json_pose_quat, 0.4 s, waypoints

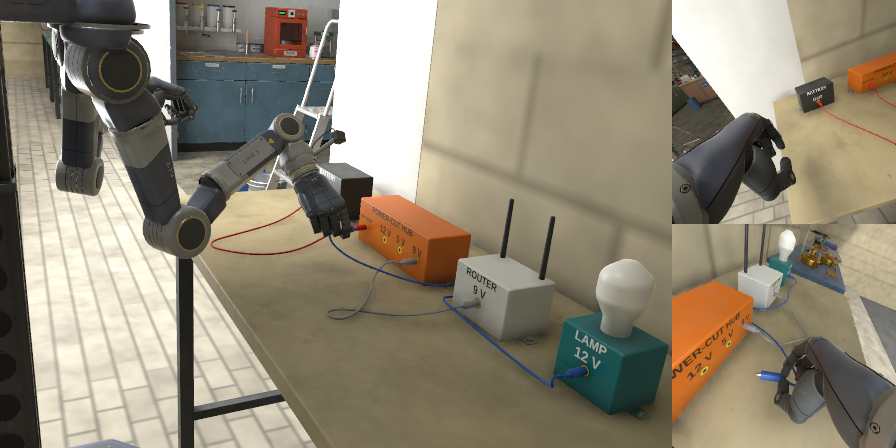R 510 -191 65, 34 -1 -94, 0 -100 1, 0, tips 17 37 106, 20 53 108, 7 45 63, -10 43 56, -22 42 51. L 310 329 195, 22 -32 -92, -97 -9 -21, 5, tips 18 -32 106, 18 -62 108, 6 -43 74, -10 -40 66, -21 -39 59. Base. Camera -41 -1259 499, 43 85 -32, 90 -43 7
{"right": {"position": [0.510, -0.191, 0.065], "rotation": [0.008, 0.985, 0.000, 0.170], "gripper": 0.000, "thumb": [0.017, 0.037, 0.106], "index": [0.020, 0.053, 0.108], "middle": [0.007, 0.045, 0.063], "ring": [-0.010, 0.043, 0.056], "little": [-0.022, 0.042, 0.051]}, "left": {"position": [0.310, 0.329, 0.195], "rotation": [0.041, 0.710, -0.675, 0.197], "gripper": 0.005, "thumb": [0.018, -0.032, 0.106], "index": [0.018, -0.062, 0.108], "middle": [0.006, -0.043, 0.074], "ring": [-0.010, -0.040, 0.066], "little": [-0.021, -0.039, 0.059]}, "base": [0.000, 0.000, 0.000]}

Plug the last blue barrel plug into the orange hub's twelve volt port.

{"right": {"position": [0.550, -0.167, 0.035], "rotation": [0.027, 0.980, -0.120, 0.157], "thumb": [0.018, 0.043, 0.103], "index": [0.020, 0.048, 0.105], "little": [-0.022, 0.042, 0.052]}, "left": {"position": [0.310, 0.330, 0.195], "little": [-0.021, -0.039, 0.060]}}
